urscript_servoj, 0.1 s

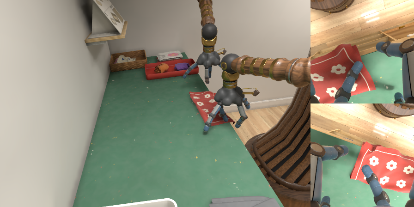R joints 39 82 -127 111 67 -63 15, 534 -168 87, -2 -4 -100, 41 91 -5, 47, tips 0 -55 179, 141 0 160, 0 12 179, -140 0 160. L joints 49 55 -115 104 50 -82 5, 524 143 20, -3 4 -100, -46 89 5, 47, tips 0 55 179, 139 0 161, 0 -12 179, -140 0 160. Torso joints 481. Base. Camera 867 926 644, 0 -85 -52, -99 7 -10
servoj([0.6865, 1.4307, -2.2088, 1.9378, 1.1750, -1.0916, 0.2560]) # right
rq_move(194) # right
set_thumb([0.000, -0.055, 0.179]) # right
set_index([0.141, 0.000, 0.160]) # right
set_middle([0.000, 0.012, 0.179]) # right
set_ring([-0.140, 0.000, 0.160]) # right
servoj([0.8583, 0.9676, -2.0057, 1.8237, 0.8679, -1.4234, 0.0826]) # left
rq_move(194) # left
set_thumb([0.000, 0.055, 0.179]) # left
set_index([0.139, 0.000, 0.161]) # left
set_middle([0.000, -0.012, 0.179]) # left
set_ring([-0.140, 0.000, 0.160]) # left
set_torso([0.481])
set_base([0.000, 0.000, 0.0000])

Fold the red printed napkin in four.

servoj([0.8655, 0.9697, -2.0100, 1.8249, 0.8683, -1.4225, 0.0785]) # left
rq_move(193) # left
set_thumb([0.000, 0.055, 0.180]) # left
set_index([0.140, 0.000, 0.160]) # left
set_base([0.000, 0.000, 0.0002])
